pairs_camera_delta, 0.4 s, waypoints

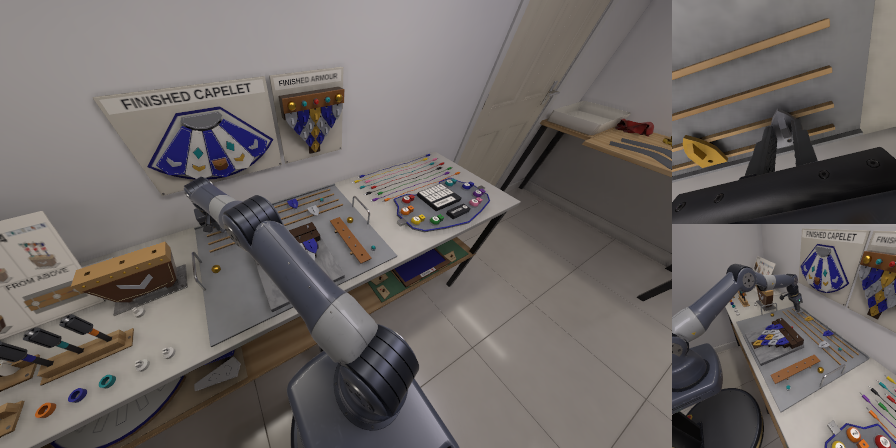R -446 6 878, -15 48 87, -88 34 -33, 21. Base. Camera 675, 0 -70 -72

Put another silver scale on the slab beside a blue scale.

position x=+0 y=+1 z=+0 rotation rx=+0.0 ry=+0.4 rz=+0.3 grip=-16 | base forward=+0 left=+0 turn_left=+0.0
